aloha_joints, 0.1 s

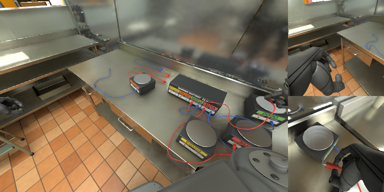R joints 62 119 -74 93 80 -72 122, 240 -714 183, 46 2 -89, -64 -69 -34, 2, tips 14 28 90, 18 47 92, 5 38 53, -9 36 47, -18 35 43. L joints 117 79 -121 102 86 -37 57, 561 361 209, 20 -50 -84, -94 -34 -2, 8, tips 15 -25 90, 15 -54 91, 5 -36 62, -8 -34 55, -18 -33 50. Torso joints 787. Base. Head -20 45. Camera 128 -28 559, 66 -24 -71, -34 -94 0
[2.046, 1.382, -2.105, 1.787, 1.499, -0.643, 0.990, 0.10, 0.015, -0.025, 0.090, 0.015, -0.054, 0.091, 0.005, -0.036, 0.062, -0.008, -0.034, 0.055, -0.018, -0.033, 0.050, 1.081, 2.075, -1.295, 1.616, 1.402, -1.263, 2.125, 0.02, 0.014, 0.028, 0.090, 0.018, 0.047, 0.092, 0.005, 0.038, 0.053, -0.009, 0.036, 0.047, -0.018, 0.035, 0.043, 0.787, 0.000, 0.000, 0.000, -0.348, 0.784]

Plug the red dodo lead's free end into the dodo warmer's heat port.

[2.047, 1.382, -2.105, 1.787, 1.501, -0.644, 0.990, 0.10, 0.015, -0.024, 0.091, 0.015, -0.055, 0.091, 0.005, -0.037, 0.063, -0.008, -0.034, 0.055, -0.017, -0.033, 0.050, 0.842, 1.983, -1.331, 1.416, 1.470, -1.221, 2.196, 0.00, 0.017, 0.037, 0.087, 0.017, 0.039, 0.088, 0.005, 0.038, 0.054, -0.009, 0.036, 0.047, -0.018, 0.035, 0.043, 0.786, 0.000, 0.000, 0.000, -0.346, 0.784]
